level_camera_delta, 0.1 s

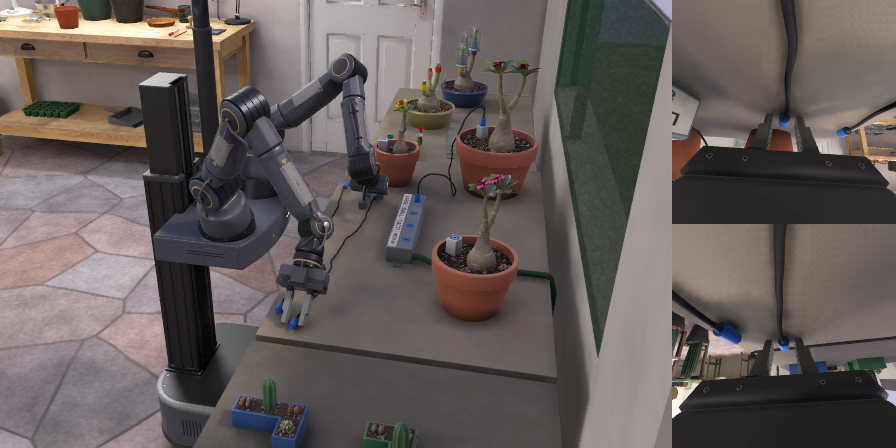R -94 918 1301, -22 70 -68, 95 0 -31, 30. L 124 918 1973, 23 70 68, -95 0 32, 30. Base. Camera 933, 0 46 89, 100 0 0

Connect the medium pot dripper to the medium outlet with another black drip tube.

R500504500501500499470 L500504500499500500470 B500500500
